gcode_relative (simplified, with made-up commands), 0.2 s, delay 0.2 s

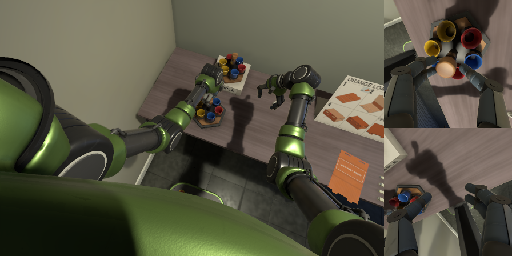R 650 -160 1061, -1 -2 -100, -43 -90 2, 63, tips 0 -40 145, 12 40 147, -12 39 147. L 619 106 964, -19 8 -98, 91 -36 -21, 42, tips 0 30 146, 12 -29 146, -12 -28 146. Base. Camera 91 19 1816, 37 13 -92, 34 -94 0

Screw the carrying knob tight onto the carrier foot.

T1 G91 G1 X0.0 Y0.0 Z0.0 A0.0 B0.0 C0.0 S63.3
T2 G91 G1 X0.5 Y-0.5 Z0.1 A0.0 B0.0 C-0.4 S36.1
T2 M100 (thumb) 0.0 -5.1 0.0
T2 M100 (index) 0.0 4.1 0.1
T2 M100 (middle) 0.0 3.3 0.1
